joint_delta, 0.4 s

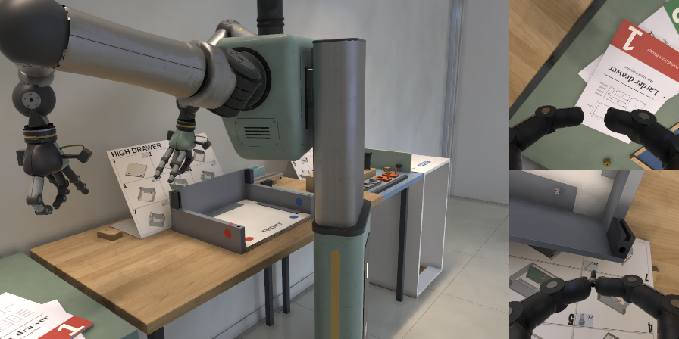R joints 120 37 -125 135 -60 -6 93, 430 -150 184, 19 4 -98, 0 100 5, 3, tips 0 -12 129, 23 97 134, 0 9 131, -23 101 130. L joints 130 66 -126 122 -82 13 68, 435 366 236, 1 -1 -100, -27 96 -2, 16, tips 0 18 129, 23 -103 129, 0 -16 130, -23 -103 129. Torso joints 754. Base. Camera -263 1020 521, 34 -91 -24, -94 -34 -4

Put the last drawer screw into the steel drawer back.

R499494502497500502503497t500505497i500500500m500493496r500500500 L499502498495501499492501t500501500i500500500m500500500r500500500 B438429432
